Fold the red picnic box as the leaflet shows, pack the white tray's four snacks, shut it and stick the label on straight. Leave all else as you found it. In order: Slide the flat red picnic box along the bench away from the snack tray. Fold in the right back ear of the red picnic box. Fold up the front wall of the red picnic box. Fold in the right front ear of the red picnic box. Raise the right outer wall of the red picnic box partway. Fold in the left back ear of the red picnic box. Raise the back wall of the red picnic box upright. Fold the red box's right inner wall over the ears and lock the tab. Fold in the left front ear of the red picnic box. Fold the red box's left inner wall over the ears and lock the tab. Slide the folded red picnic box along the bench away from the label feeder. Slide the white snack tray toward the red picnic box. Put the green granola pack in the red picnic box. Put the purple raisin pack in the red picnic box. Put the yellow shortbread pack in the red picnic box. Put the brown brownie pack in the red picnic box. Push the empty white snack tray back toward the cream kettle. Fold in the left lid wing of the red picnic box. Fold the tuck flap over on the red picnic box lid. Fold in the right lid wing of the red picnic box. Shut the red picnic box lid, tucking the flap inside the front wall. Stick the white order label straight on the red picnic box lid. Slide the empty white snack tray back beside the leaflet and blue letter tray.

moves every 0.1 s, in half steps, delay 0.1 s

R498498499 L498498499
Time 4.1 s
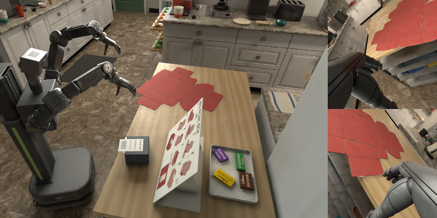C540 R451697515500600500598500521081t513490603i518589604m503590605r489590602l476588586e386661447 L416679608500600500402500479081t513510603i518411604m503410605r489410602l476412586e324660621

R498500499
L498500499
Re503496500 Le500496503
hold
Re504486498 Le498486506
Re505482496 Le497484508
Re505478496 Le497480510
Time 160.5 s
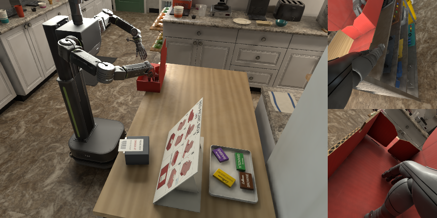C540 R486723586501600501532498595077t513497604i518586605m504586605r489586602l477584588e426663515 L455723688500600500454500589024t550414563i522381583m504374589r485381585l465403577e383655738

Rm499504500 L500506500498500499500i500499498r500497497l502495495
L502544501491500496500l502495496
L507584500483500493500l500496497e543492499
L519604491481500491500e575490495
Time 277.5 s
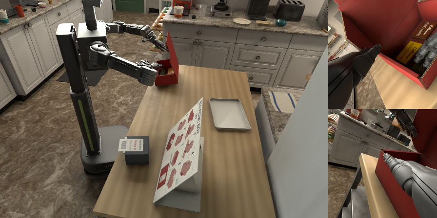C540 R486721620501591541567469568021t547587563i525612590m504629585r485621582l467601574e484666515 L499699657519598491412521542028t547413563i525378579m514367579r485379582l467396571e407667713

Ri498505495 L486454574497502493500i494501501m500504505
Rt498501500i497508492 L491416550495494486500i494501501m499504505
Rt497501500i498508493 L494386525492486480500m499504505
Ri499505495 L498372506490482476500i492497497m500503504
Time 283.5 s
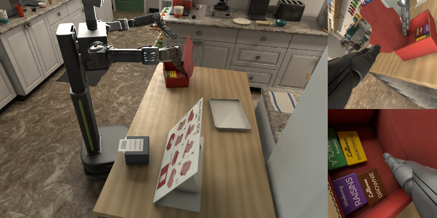C540 R528708590471594481577535553025t547587562i522621581m504629585r485621583l466603572e487638521 L514688691519596482435526572024t546413562i522380581m504371586r485379582l467396570e420665709

R459418515505498496500r500502498l500501499e488454489 L497548498503512507500
R445436522514498491500r501499501 L497548498504512505500
R432462532527496487500 L498546499505512506500
R423490538536494481500l500501498 L500532497
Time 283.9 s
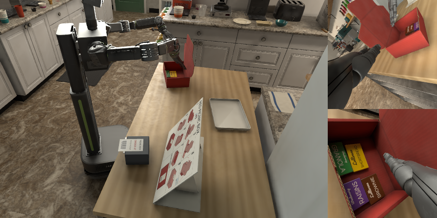C540 R523697592474595483578531555025t547587562i522621581m504629585r484623580l467603572e485632519 L514695691515597482439523576024t546413562i522380581m504371586r485379582l467396570e423667707

R422508540541494481500 L500516497
R422518540542494479500
R422522540545494478500l500501499
R422524540545492478500
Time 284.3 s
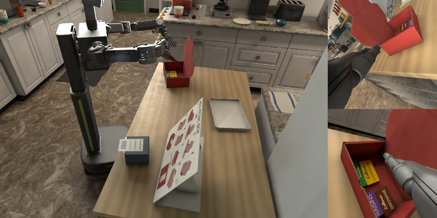C540 R509697601487599506578506562025t547587562i522621581m504629585r485622582l467603573e483635510 L514700691512598483442521579024t546413562i522380581m504371586r485379582l467396571e424668706

R421526541545492478500
R422524540544492477500l499501498
R427522539542492479500
R447514528531494485500
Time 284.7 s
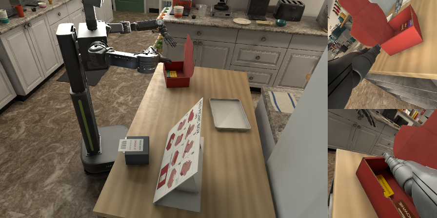C540 R497701608499595531575480564025t547587562i522621581m504629585r485622582l466603572e482649506 L514700691512598483442521578024t546413562i522380581m504371586r485379582l467396571e424668706

Rl500501499
R490502503507500497500
Rl500501499
Rl500501498
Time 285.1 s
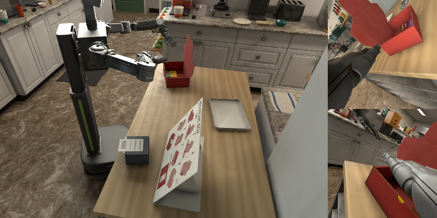C540 R492702612503592540572470563025t547587562i522621581m504629585r485622582l466603572e482654505 L514700691512598483442521578024t546413562i522380581m504371586r485379582l467396570e424668706

hold
R496500499 L496498499 B500500499
R493500503500498500500l500501499 L488498503500498500500 B502501496
R489500505501496498500l500501499 L478498506500496500500 B504503492
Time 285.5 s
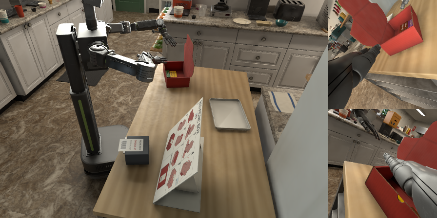C540 R492703611503591541572470562025t547587562i522621581m504629585r485622582l467603572e482654505 L514700690512598483442521579024t546413562i522380581m504371586r485379582l467396571e425668706

R485500507500494500500 L467500511500494500500 B506505488
R480500510500492500500l500501498 L458500517500494500500 B507506485
R475498514500492500500e507492510 L452498519500492500500 B509506482
R472498514500490500500 L443498521500490500500 B510506480
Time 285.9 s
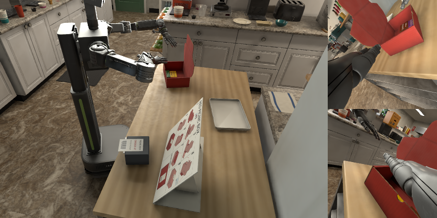C540 R493703611503591541572470562025t547587562i522621581m504629585r485622582l467604571e481655505 L515700690513598484442521579024t546413562i522380581m504371586r485379582l467396570e425668710

R471498513500490500500l500501499 L440498521500490500500 B510507478
R471500513500488500500 L440498521500490500500 B510507478
R469498515500490500500 L440498521500490500500 B509507479
R472498514500490500500l499501498 L446498520499490502500 B508507482
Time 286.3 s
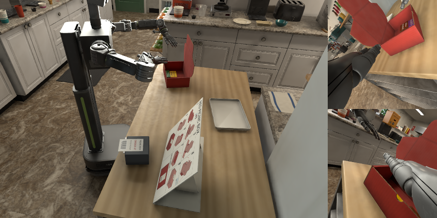C540 R493703611504591540573470562025t547587562i522621581m504629585r485622582l467603572e480654505 L515700690513598484442521579024t546413562i522380581m504371586r485379582l467396570e425667716

R475498511500492500500 L451498516499492502500 B507506484
R479498509500492500500 L459498515500494500500 B506504487
R484500505l500501499 L469500509500496500500 B505503490
Rl500501499 L480498503
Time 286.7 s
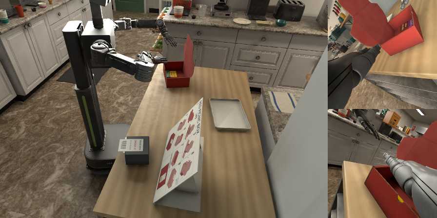C540 R492703612503591540572470562025t547587562i522621581m504629585r485622582l466603572e480654505 L515700691512598483442521579024t546413562i522380581m504371586r485379582l467396570e424664722

hold
Rl500501499
hold
hold
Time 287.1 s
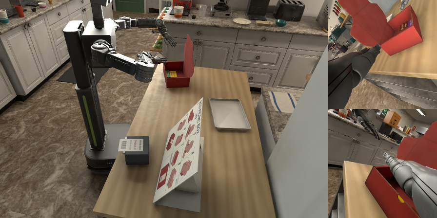C540 R492703612503591540572470562025t547587562i522621581m504629585r485622582l466604571e480654505 L514700691512598483442521579024t546413562i522380581m504371586r485379582l467396571e423664722

hold
R513536502500504500500 L536498481500504500500
R525570506500508500500 L570496464500506500500
R525584506500508500500 L598496453500506500500
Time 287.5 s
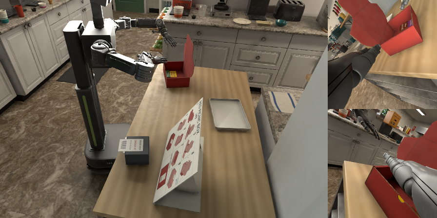C540 R493704612503591540573470562025t547587562i522621581m504629585r485622582l466604570e480655506 L515700690512598483442521579024t546413562i522380581m504371586r485379582l467396571e424664722

R518576503e498554513 L607496451
R506560499501504498500e496542509 L603496454
R498548499 L592496455
R496530499 L572496451501502498500
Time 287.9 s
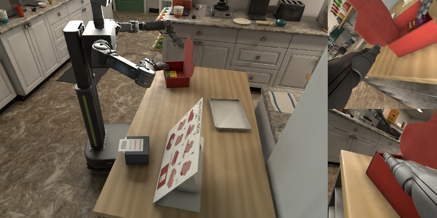C540 R497718613505591540575470559025t547587562i522622581m504629585r485622582l467605570e480666508 L534700682511598482444521580024t546413562i522380581m504371586r485379582l467396571e446669710

R497522498i500498502l499499501 L551498443
Ri501498503l498498501 L529498437501504498500
Ri501497504m500499501r500499502 L513500438501504498500
R498512496i501496504r500499502l498499501 L503498455
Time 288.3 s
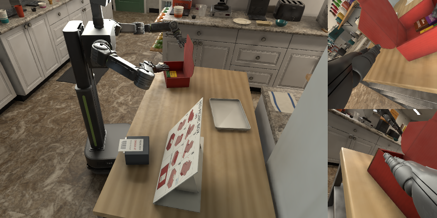C540 R496719613508591541574467559027t547587562i522624576m504630584r485624579l468604571e479668508 L542699675511598482445521581024t546413562i522380581m504371586r485379582l467396570e453669705

Ri501496505m500499502l498498501
Ri501495505m500499502r500495506l497498501
Rm500498503r500494507
Rm500498503r500493509l496501499
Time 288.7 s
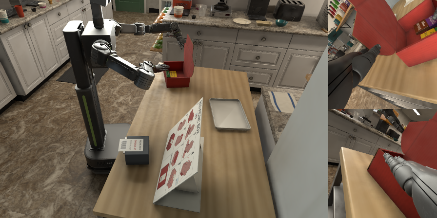C540 R496719613508591540574467559027t547587562i522623578m504632582r485625578l468601573e479668509 L543699669512598483447521582024t546413562i522380581m504371586r485379582l467396571e454670704

Ri501494507r500494508l496502498
Rm500496505r500495506l497501499 L486498499500504500500
Ri501495506r500494507l497500500 L464498501500512500500e481496519
Ri501496504r500494507l498499501 L444500499500514500500
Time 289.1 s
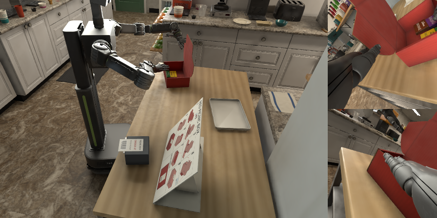C540 R496719613508591540574467559026t547587562i522621580m504630584r485622581l466603571e479668509 L542699669511598482448521583024t546413562i522380581m504371586r485379582l467396570e453670705

Ri501496505 L433502491500512500500
Rm499497502 L430502477500504500500
L434502465500496500500
Ri501495506m499497502 L441500452499490502500i501500500
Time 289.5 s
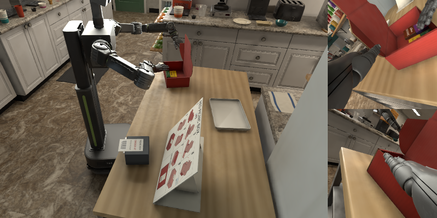C540 R496719613509591540574467559024t547587562i523621580m504627587r485623581l467603572e479668509 L531699668511598482452521585024t546413562i521380581m504371586r485379582l467396570e444670711

Rm500501500 L449498441499484502500
Ri501494506m501502498r499495505 L457496434499478502500i503500501
Rm501502498 L463492429500472500500
Ri500494506r499495505 L468490425500466500500i504499500
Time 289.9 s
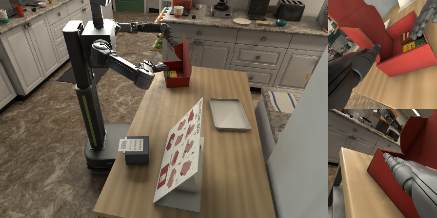C540 R496719613509591540574467559024t547587562i523621581m504628586r485621583l467603572e479668508 L522699659512598483443521579024t546413562i520381583m504371586r485379582l467396570e438669715

L475490422500462500500i505499499
R499514494i500494507r500496504 L482490420500460500500i505499498
L490492419500456500500i501499499
Ri500494507l498499501 L500494418500454497500i498500499
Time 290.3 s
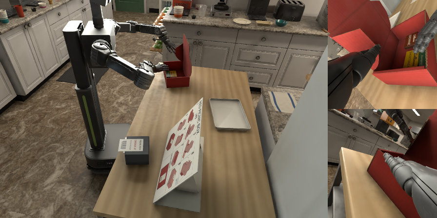C540 R496719613509591540574467559025t547587562i523621581m504629586r485620584l466603571e479668508 L519699649514598486428520567023t546413562i525380583m500373588r485379582l467396570e438669715

L512496422500452497500i498500500m504498498
Rr500497503 L524496426500452497500i499499499m504497497e564526445
L534498429498454499500m504497497
Rr500498503 L535498441500462500500m503497497
